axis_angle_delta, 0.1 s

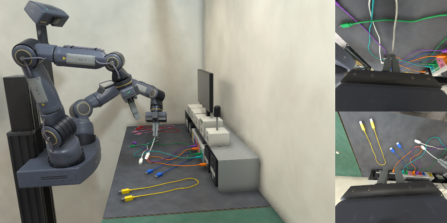R 397 -309 275, 30 6 -95, -20 98 0, 20. L 475 41 86, -10 -49 -87, 98 -18 -1, 2. Base. Camera 447 -1372 521, 7 97 -22, 100 -8 -4

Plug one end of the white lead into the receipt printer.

right position: 0.0 0.0 0.0
left position: 0.2 0.1 1.1; rotation: -0.03 -0.03 1.00 9.5; gripper: 0.0
base: 0.0 0.0 0.0
